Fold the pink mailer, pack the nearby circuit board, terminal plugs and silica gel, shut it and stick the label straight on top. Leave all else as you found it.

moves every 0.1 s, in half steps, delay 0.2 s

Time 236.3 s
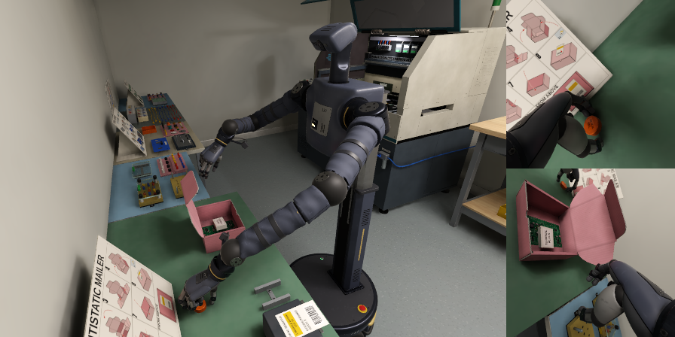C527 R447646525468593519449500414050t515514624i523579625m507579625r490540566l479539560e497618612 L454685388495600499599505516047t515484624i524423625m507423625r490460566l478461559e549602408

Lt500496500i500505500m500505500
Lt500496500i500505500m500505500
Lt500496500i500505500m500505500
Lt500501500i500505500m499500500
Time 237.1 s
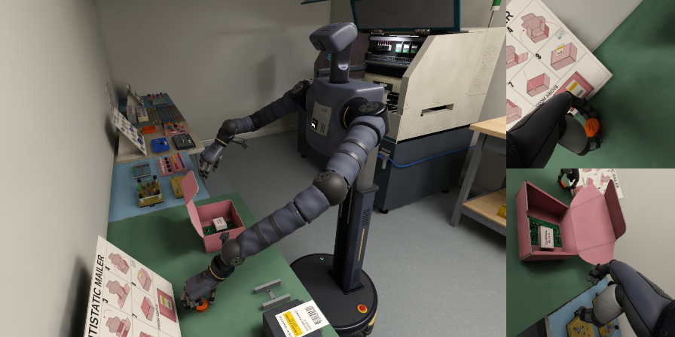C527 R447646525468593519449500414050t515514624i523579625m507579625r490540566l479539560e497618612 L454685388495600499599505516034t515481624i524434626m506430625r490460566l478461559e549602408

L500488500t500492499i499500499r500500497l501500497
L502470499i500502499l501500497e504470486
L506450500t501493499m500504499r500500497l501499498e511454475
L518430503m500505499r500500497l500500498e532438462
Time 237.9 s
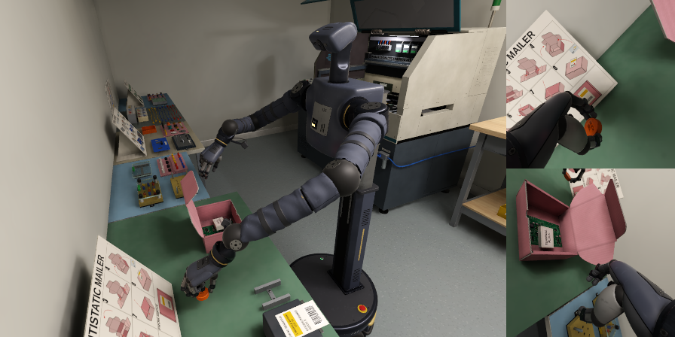C527 R446646525468593519449500414050t515514624i523579625m507579625r490540566l479539560e497618612 L458668389495600498599506516030t516478624i524435625m507431625r490460560l479461555e558584398

L546470584501494497500l500499498
L541482600501494497500
L539486603500494500500r499499499l500499499
L539490603500492500500
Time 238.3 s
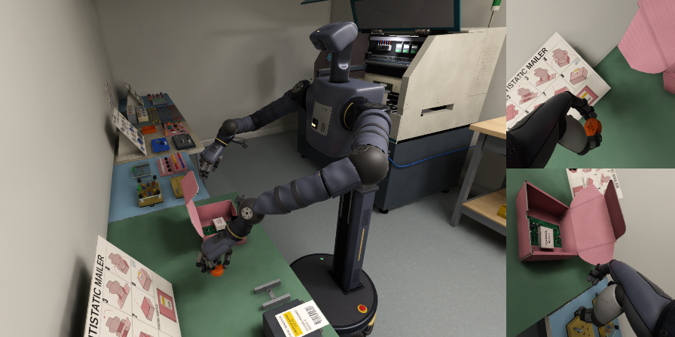C527 R447646525468593519449500414050t515514624i523579625m507579625r490540566l479539560e497618612 L469658404495600499598505519029t515478624i524435625m506431625r491459557l479459552e568577393

L537488602502492499500
L520494603502494499500r500499499e470504512
L500502603499494498500e446506522
L476508602499494498500e422514538
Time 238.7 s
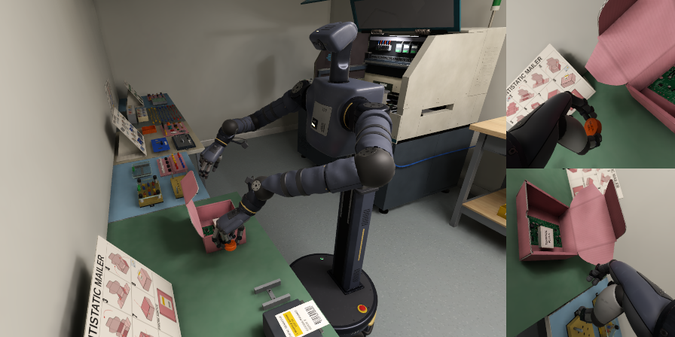C527 R447646525468593519449500414050t515514624i523579625m507579625r490540566l479539560e497618612 L477655424494600499597506524029t515477624i524435625m506431625r490458557l478458551e569579393

L459514601502494499500e413520549
L452514599502494499500e411520558
L455518596500494500500e416524565
L461532588e425532568
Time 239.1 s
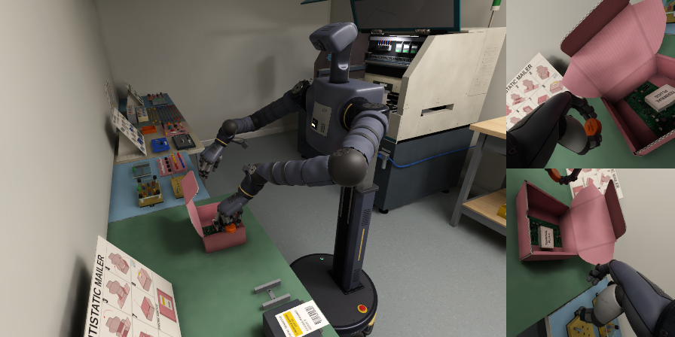C527 R446646525468593519449500414050t515514624i523579625m507579625r490540566l479539560e497618612 L471657449495600499595505530029t515477624i524435625m506431625r490458556l478458551e548583404

L469548573500498500500
L480562548500498500500
L490568526
L497562509
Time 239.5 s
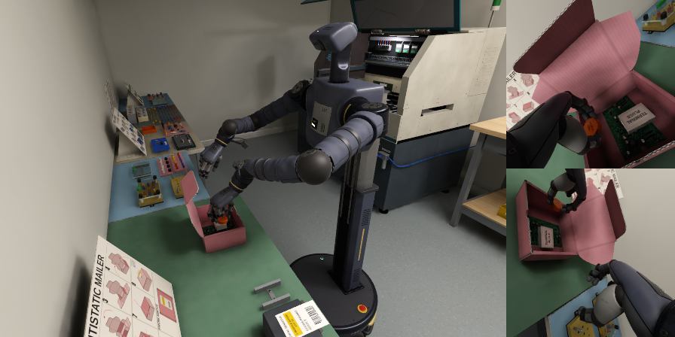C527 R447646526468593519449500414050t515514624i523579625m507579625r490540566l479539560e497618612 L463665467496600498595505532029t515477624i524435625m506431625r490458556l478458551e536591416

L500552500e496526514
L502538499
L502528499
L500520500
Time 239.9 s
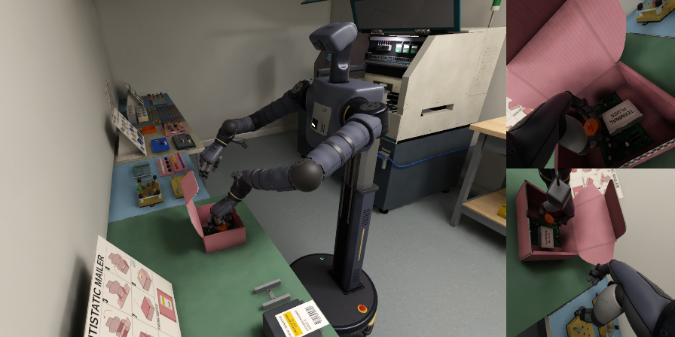C527 R447646525468593519449500414050t515514624i523579625m507579625r490540566l479539560e497618612 L462678468495600498594505533029t515477624i524435625m506431625r490458556l478458551e535598420

L500514500
hold
hold
hold
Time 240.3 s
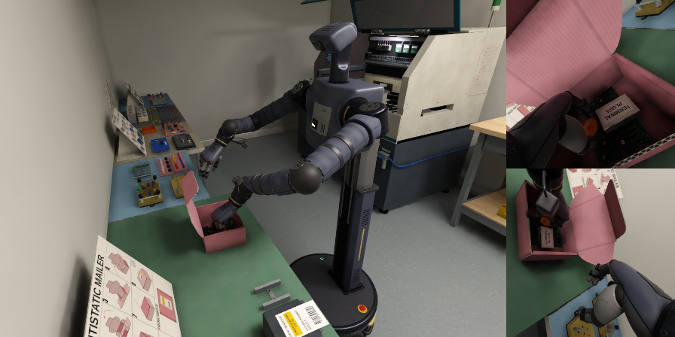C527 R447646525468593519449500414050t515514624i523579625m507579625r490540566l479539560e497618612 L462682469495600498594505532029t515477624i524435625m506431625r490458556l478458551e535600421

R500498500503504501500 Lt500492498i499503499m500506498
R501494502503510503500 Lt500497500i500501500m500502500
R501490502506518506500 Lt500501500i500499500m500499500
R501486504507524510500 L500498500t500502500i500498500m500498500
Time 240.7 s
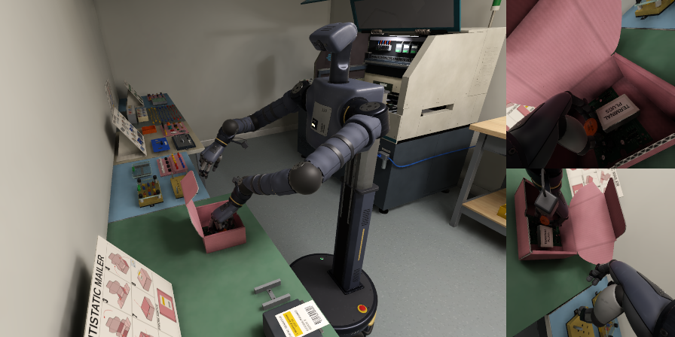C527 R447645526467592521446500416050t515514624i523579625m507579625r490540566l479539560e497618611 L462682469495600498594505532030t515478624i523435625m506431626r490458556l478458551e535600421

R501482504508526512500 L500486500t500503500i500496500m500496500
R501484504507524510500 L500472500t500504500i500495500m500496500
R501488504506518506500 L501450497t500507500i500488500m500492500r500500503l500501501
R501494502504510505500 L503432497t500505500i500489500r500501504l501502505e501456483
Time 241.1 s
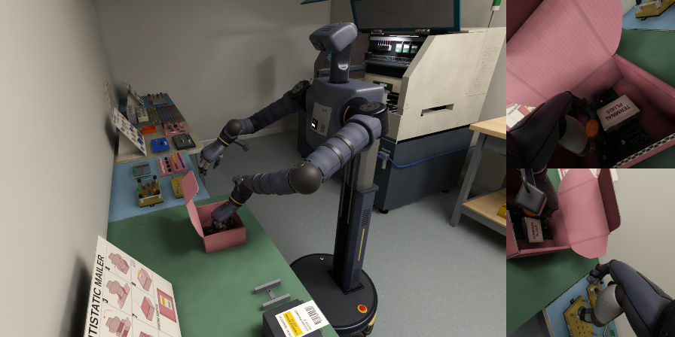C527 R447642527465588532432500427050t515514624i523579625m507579625r490540566l479539560e495620605 L462679469495600498594505532037t515481624i524431625m506427626r490458556l478458551e535598420

R501496502503506503500 L505416490498500501500r500500505l500501504e503444478
L513412481496502499500r500500504l500501503e512442471
R500500500 L524420465489504499500r500500504l500500502
L537432450484506501500r500500502
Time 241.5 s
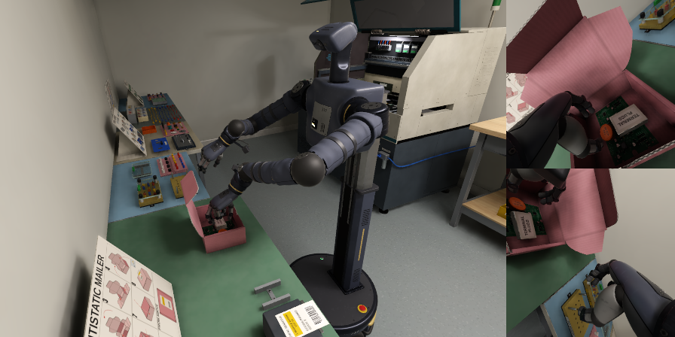C527 R447641528465586536428500431050t515514624i523579625m507579625r490540566l479539560e494620603 L464662466495600497595506532051t515486624i524421625m506420626r490458561l478460555e536588415

L548442440481508500500r500500502l500500502
L553448435479510500500e550454454
L551450435479510500500l500500502e553458456
L544454442481508500500r500501501e552464464
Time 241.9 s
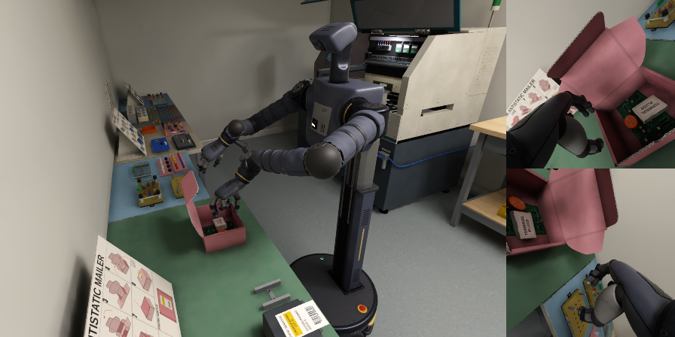C527 R447641528465586536428500431050t515514624i523579625m507579625r490540566l479539560e494620603 L473649453493598483596511525051t515486624i524420625m506420626r490458564l478460558e546578405

L533468458485504500500l501500501
L522482472489502499500r500501501
L510490486r500501501l501501501
hold
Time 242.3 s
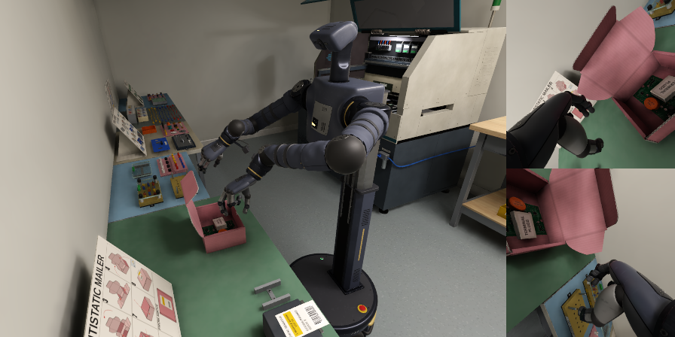C527 R447641528465586536428500431050t515514624i523579625m507579625r490540566l479539560e495619603 L481641443492596472597514520051t515486624i524420625m506420626r490459565l479460559e555572399

hold
hold
Rt505502501i501504500m500501500
Rt530518499i502520498m500513502r500499505l500500501
Rt550540486i502540491m499538500r498509535l500500514
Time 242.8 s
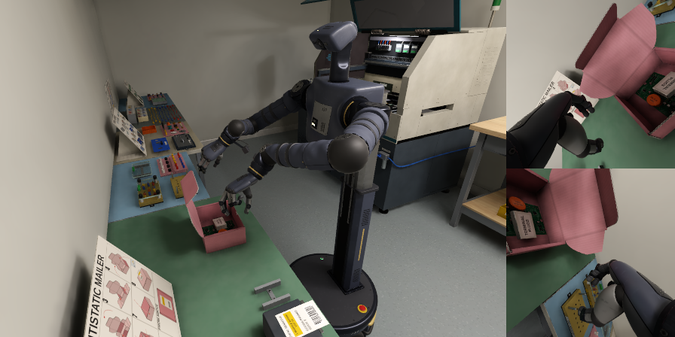C527 R447641528465586536428500431050t516515624i524580625m507579625r490540566l479539560e495619603 L481641443492596472597514519051t515486624i524420625m506420626r490460566l479461560e555572399

Rt548560468i502553476m498558488r494552554l492522540
Rt519567456i501542475m498555477r492596530l482564537 L500500500
Rt488554462m499535478r493589500l478580509
Rt485530479i501509491r499550482l486558488
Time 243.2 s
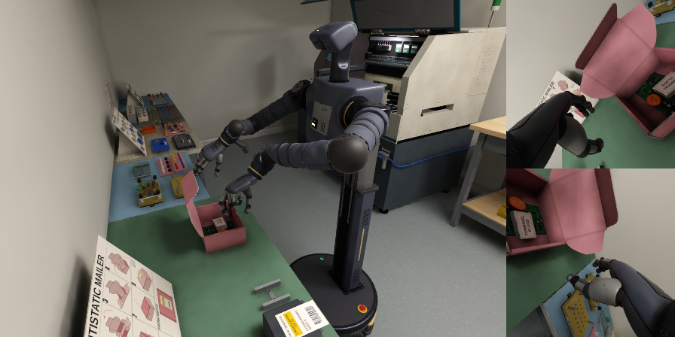C527 R447641528465586536428500431048t574573596i526634606m505637616r484589622l472561601e495619603 L481641443492596472597514520051t515486624i524420625m506420626r490460566l479461560e555572399

Rt492509493m500506494r501514490l498522487
Rt495503499r501509491l502507493
Rt496502500l502505495 Lt505498501i500496500m501499500
Lt530482498i501480498m501488501r500501505l500500501
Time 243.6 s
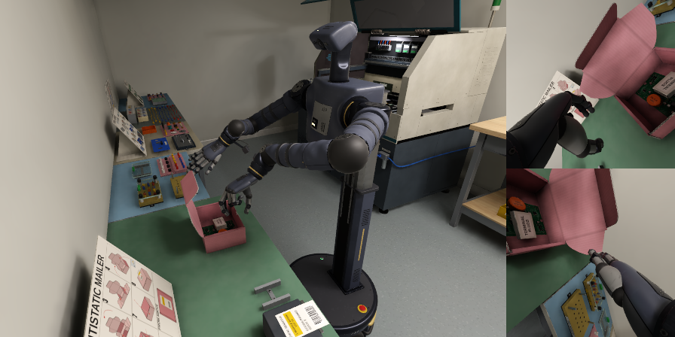C527 R447641528465586536428500431031t559602575i527643597m505653602r483640602l459619589e495619603 L481641442492596472597514520051t515486624i524420625m506420626r490460566l479461560e555572399

Lt550460486i502460491m500465500r498491535l500500513
Rt501500500 Lt548440468i503447476m499444489r494448554l493478540
Lt519433456i502459476m498443477r492404530l480436537
Rt499500500 Lt488445462i501479483m498463477r495411500l480423513
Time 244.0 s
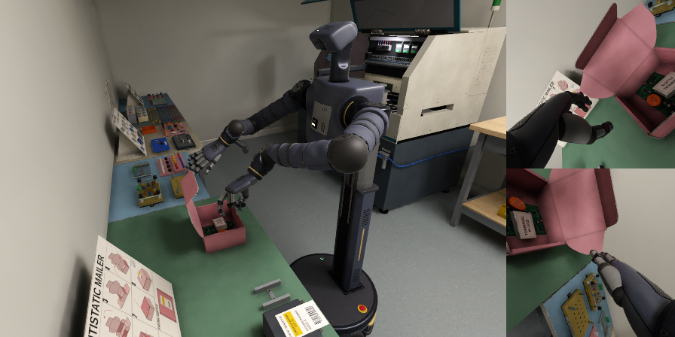C527 R447641528465586536428500431030t556604575i527643597m505653602r482645597l460623585e495619603 L481641442492596472597514520053t565451612i526380616m506385626r488450604l479460578e555572399

Rt497501500 Lt488471478i500492492l485441487
Lt489488492i500496496m499494494l498477487
Rt499501500 Lt495496498r499491492l502492493
R499498498497500497500 L497500499503500501500t495498500m500499499r499493493l502495495
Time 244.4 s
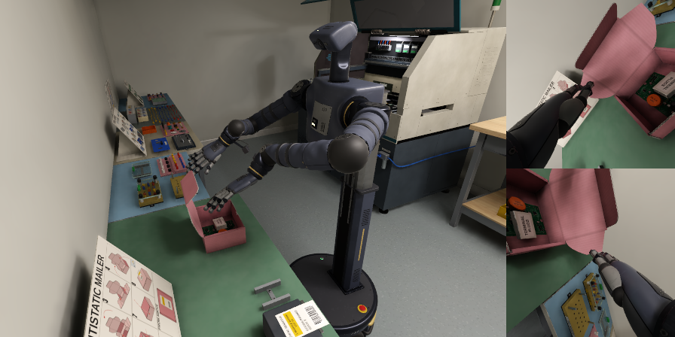C527 R447641528465586536428500431029t555604575i527643597m505653602r482645597l460623585e495619603 L481641442492596472597514520031t560398575i527357598m504347603r483362604l458382590e555572399

R497498497494502494500 L495498497507500502500
R494496494488504489500t498501500 L492496496515500500500t499500500i500500499r500498497
R491494490481506485500t496501500 L487494494523498499500r500498497
R486492488477508480500 L483494493527496500500i500500499
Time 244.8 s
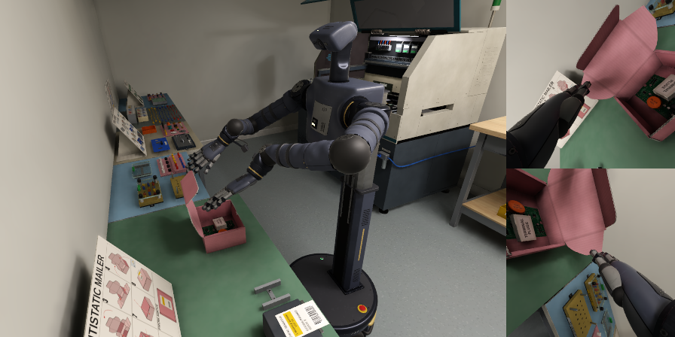C527 R446640527470590532427500432030t556604574i527643597m505653602r483645597l460623585e494619603 L480640442492597477597513520030t555396575i527356597m504347602r482357600l460377585e557572398

R486492488474510477500t501500500 L482494491532496500500
R483490487471510476500t503499500 L482492491534496502500i500500501
R485492486471510476500t503499500 L482492491532496502500r500497497
R486492488474510477500e499504496 L480492492532496500500e518498492
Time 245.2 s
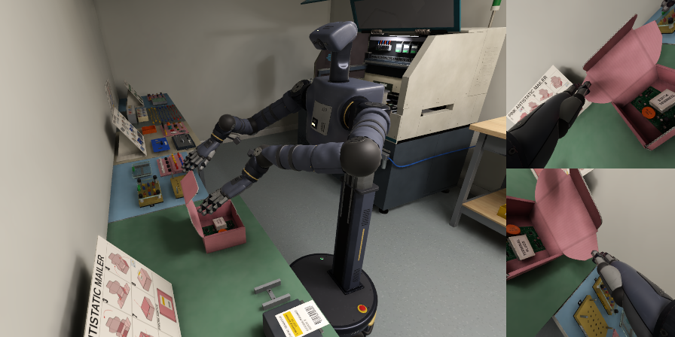C527 R443639523487598515422500437029t554604575i527643597m505653602r483645597l460623585e494620602 L476639441492600500596507525030t555396574i527356596m504346602r483357601l460377585e563573395

R486492488474510477500e499508492 L480494492534496500500r500497496
R484492488472510478500 L480492492532494500500i500500499r500498497
R486494488473510475500 L482494491532496500500i500499499r500500499
R485494486473510475500 L480494492532496502500i500500499r500501501
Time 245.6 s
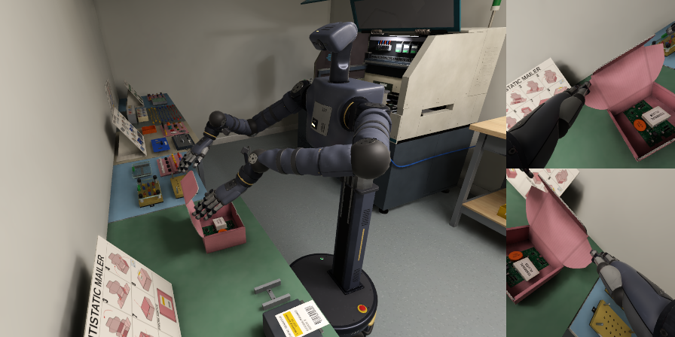C527 R441638520506600495418502443030t555604574i527643597m505653602r483645597l460623585e494622600 L472638440492597524595501530030t555396574i527357597m504346602r482354597l460377585e567574393

R485494486472510478500 L480494492532496502500r500501501
R486496488472510478500 L482496491534496500500
R486496488474510477500 L482496491534496500500
R486496488474512477500 L482496491532496500500
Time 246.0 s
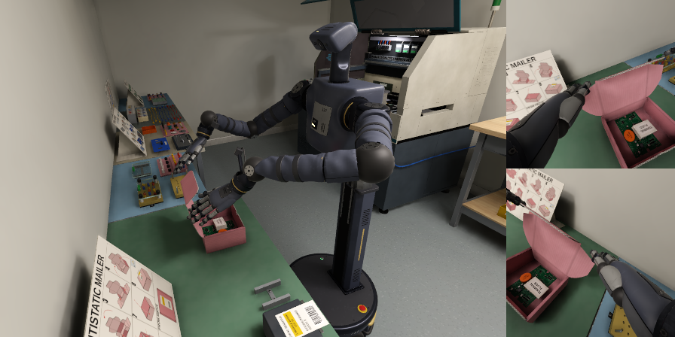C527 R438636516523594473415506448030t555604574i527643597m505653602r483645597l460623585e495624597 L468636440490588547595494531030t555396574i527357597m504346602r483355597l460377585e568576393

R487496487473512475500 L480496492532494500500
R487496487473510475500 L481496493532494500500
R486496488472510478500 L482496495532496500500
R487498487472510478500 L481498493534496500500
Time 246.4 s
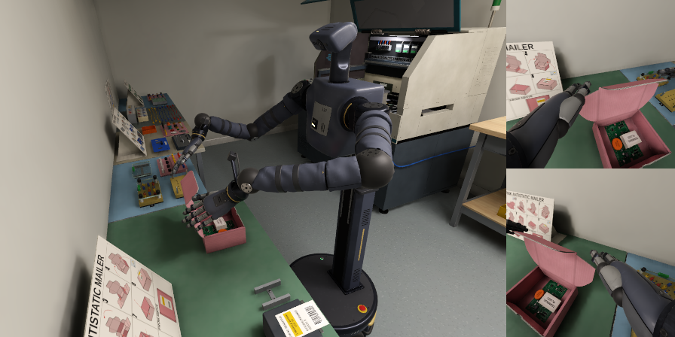C527 R436635512536581453412512453030t555604574i527643597m505653602r483645597l460623585e496626594 L464635438488574566594486532030t555396574i527357596m504346602r483355597l460377585e568581393

R487498487474510477500 L481498493534496502500
R487496485473510475500 L483496493532496502500e494532506
R489498485473510475500 L483496493532496500500
R489498487474510477500 L482498495534496500500
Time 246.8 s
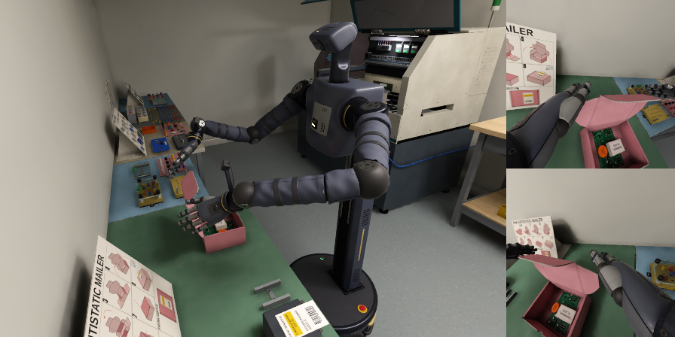C527 R433633508545561435412519457030t555604574i527643597m505653602r483645597l460623585e497629590 L459633438486555582593479530030t555396574i527357596m504346602r483355597l460377585e567589394

R487498487474510477500 L482498495534496500500
R487500485472510478500 L482498495532496500500
R489498485472510478500 L482498495532494500500
R491498484473510475500 L482498495534494500500
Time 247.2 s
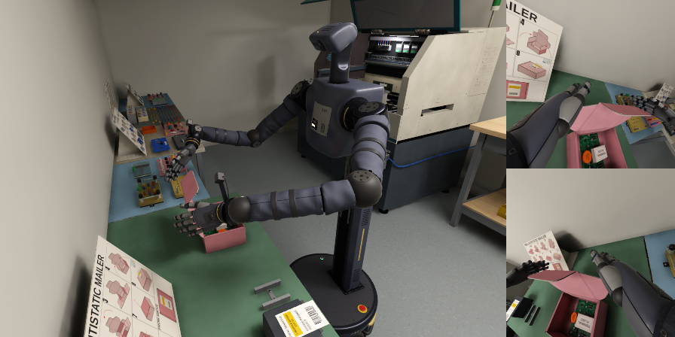C527 R431632505548538421413526459030t555604574i527643597m505653602r483645597l460623585e498632585 L455632437483534593592472527030t555396574i527357596m504346602r483355597l460377585e565598397

R489500485473512475500 L482498495534496500500e488550527
R491500484474510477500 L482498497532496500500e486554530
R491498486474510479500 L485500499530496501500e486546530
R493498490479508481500 L487498498525496500500e487536525
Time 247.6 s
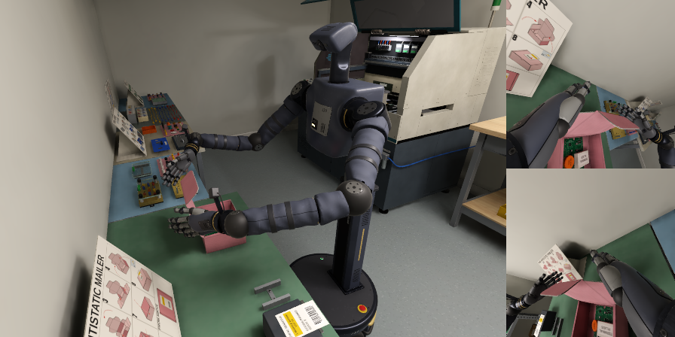C527 R428631501547511412415533459030t555604574i527643597m505653602r483645597l460623585e501635580 L451631436480510597591465522030t555396574i527357596m504346602r483355597l460377585e562608402

R495500491485506486500 L491498499517498501500e490526520
R498500494491504492500 L494498500511498501500
hold
L500500500
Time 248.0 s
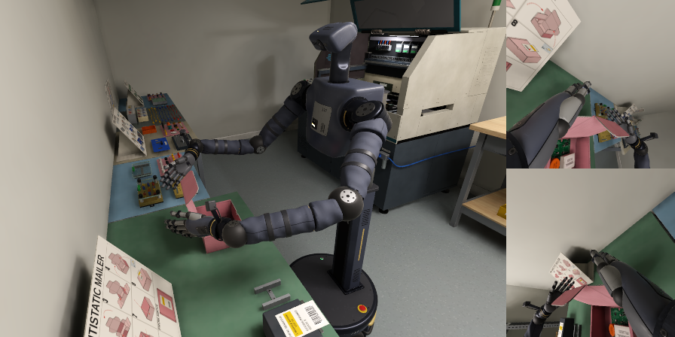C527 R427630499543496410417537459030t555604574i527643597m505653602r483645597l460623585e503636577 L449630435478496597591463519030t555396574i527357596m504346602r483355597l460377585e560614407

hold
hold
Le499506503
L501498502e499520511
Le498530520
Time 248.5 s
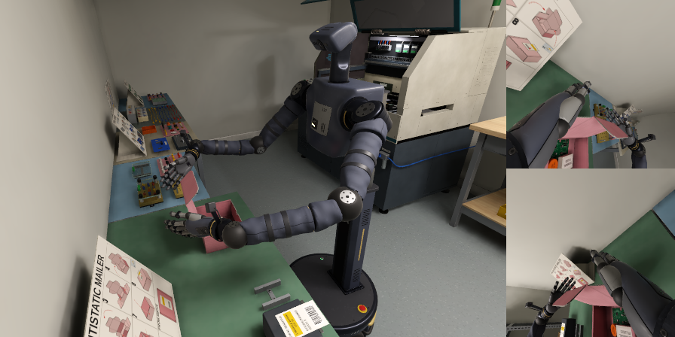C527 R427630499543496410417537459030t555604574i527643597m505653602r483645597l460623585e503636577 L448630435478495597591463519030t555396574i527357596m504346602r483355597l460377585e560614407

Le497532522
Le495532525
Le494532527
Le491530530
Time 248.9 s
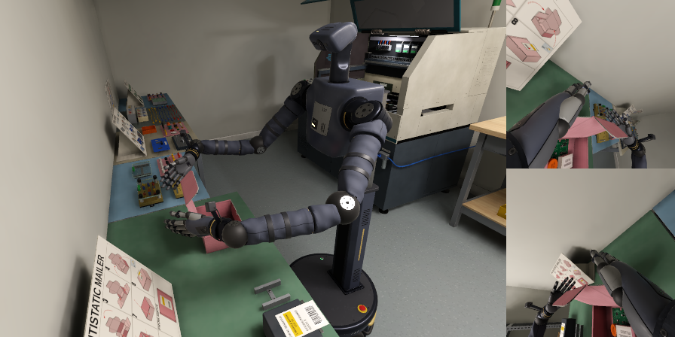C527 R427630499543496410417537459030t555604574i527643597m505653602r483645597l460623585e503636577 L448630436478495597591463519030t555396574i527357596m504346602r483355597l460377585e560621412

Le489528531
Le488528533
Le484526537
Le483522537
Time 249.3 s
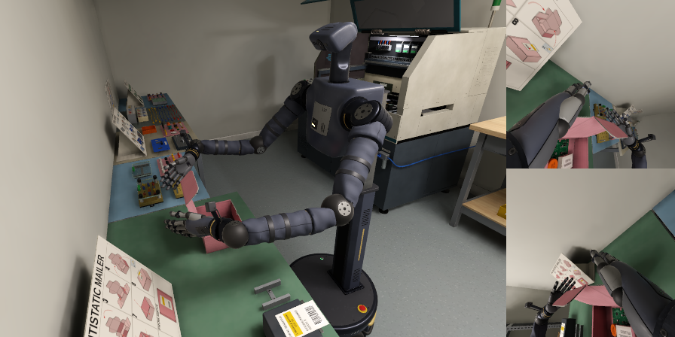C527 R427630499543496410417537459030t555604574i527643597m505653602r483645597l460623585e503636577 L449630435478495597591463519030t555396574i527357596m504346602r483355597l460377585e558627419

Le483518533
hold
L500500500
hold
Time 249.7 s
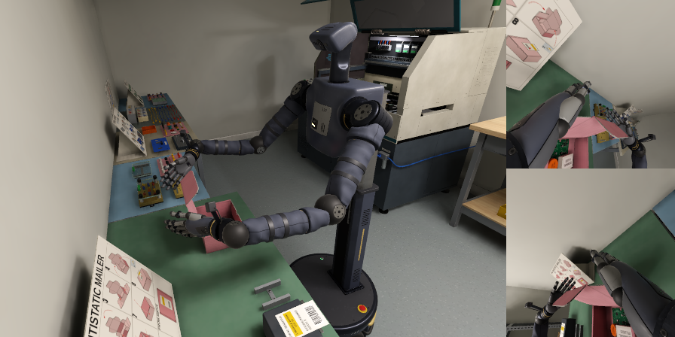C527 R427630499543496410417537459030t555604574i527643597m505653602r483645597l460623585e503636577 L448630436478495597591463519030t555396574i527357596m504346602r483355597l460377585e555631425

hold
L500498500
Re495496510
Re490490526
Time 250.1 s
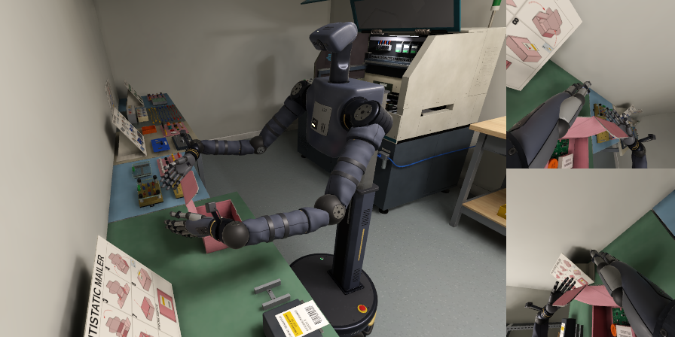C527 R427630499543496410417537459030t555604574i527643597m505653602r483645597l460623585e503636577 L449630435478495597591463519030t555396574i527357596m504346602r483355597l460377585e555631425

Re487486538
Re486484540
Re485482538
R500498500e484478537
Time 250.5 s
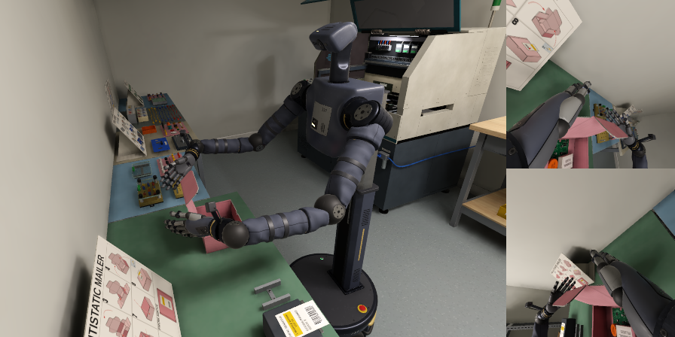C527 R427630499543496410417537459030t555604574i527643597m505653602r483645597l460623585e500634584 L448630436478495597591463519030t555396574i527357596m504346602r483355597l460377585e555631425

Re483476533
hold
hold
R500500500
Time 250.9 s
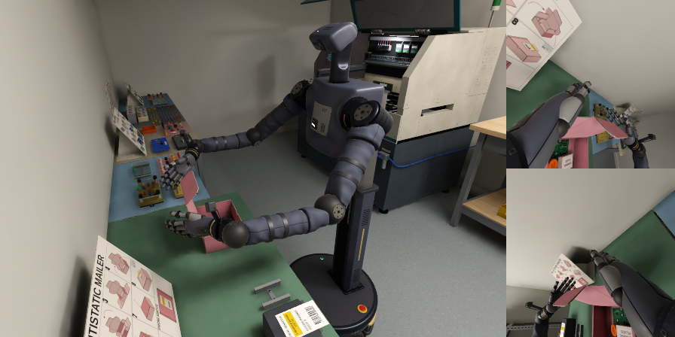C527 R427630499543496410417537459030t555604574i527643597m505653602r483645597l460623585e498629590 L448630436478495597591463519030t555396574i527357596m504346602r483355597l460377585e555631425

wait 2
R505500490 L497500511
R510500478 L493500523
R517498469503506501500 L494498533497496499500
R525496467507512502500e511506520 L500496540495488497500
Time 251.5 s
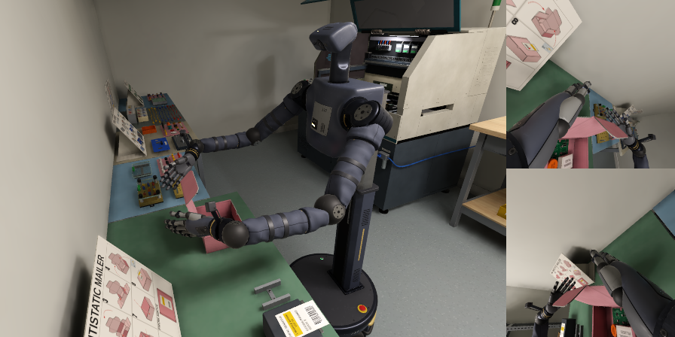C527 R427630497543496410417537459030t555604574i527643597m505653602r483645597l460623585e498630589 L448630437478495597591463519030t555396574i527357596m504346602r483355597l460377585e555632426

R535494472509522503500e514504544 L512496544491476497500
R544494480512532505500e515498558 L522492543488470495500
R542492480511532503500e511494547 L522490541489470497500
R538490475508526504500 L513492542491472497500
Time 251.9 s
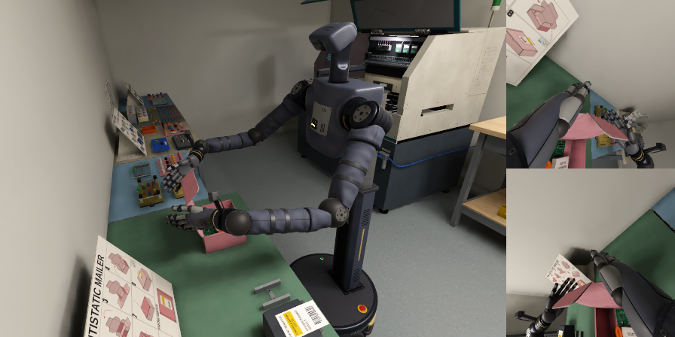C527 R433630490531502405412538472030t555604574i527643597m505653602r483645597l460623585e501631598 L448630445465502594587462533030t555396574i527357596m504346602r483355597l460377585e565639427

R533496466508526504500 L503498543492472496500
R530498457507528502500l500499501 L495498550493472498500
R521494455505534503500 L492496553494468500500
R514494460501538502500l500500501 L488496548499464503500l499500500
